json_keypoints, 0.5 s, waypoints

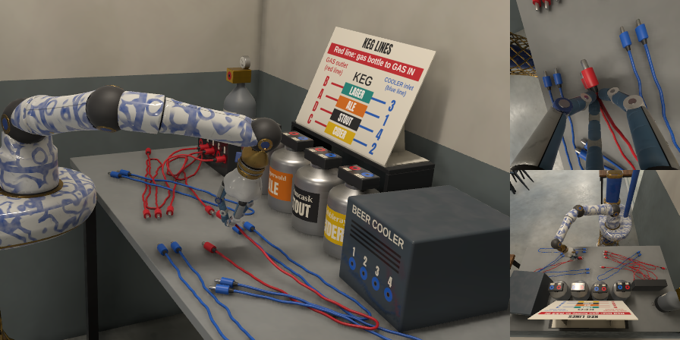R 446 -345 853, -9 39 -92, 67 -66 -35, 3, tips 0 -6 148, 13 7 148, -7 3 146. Base. Camera -203 -1610 1478, 46 82 -33, 88 -47 6
{"arm": {"points": [457.0, -391.9, 962.7, 438.1, -337.6, 856.8, 453.8, -352.9, 848.7], "thumb": [0.0, -6.5, 147.9], "index": [13.1, 7.2, 147.7], "middle": [-7.1, 2.9, 146.4]}, "base": [0.0, 0.0, 0.000]}

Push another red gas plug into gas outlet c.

{"arm": {"points": [474.7, -321.3, 989.9, 458.5, -266.7, 883.8, 469.2, -281.8, 876.3], "thumb": [0.0, 1.0, 143.9], "index": [4.4, 2.6, 143.5], "middle": [-1.5, 0.4, 143.0]}, "base": [0.4, 0.2, 0.000]}
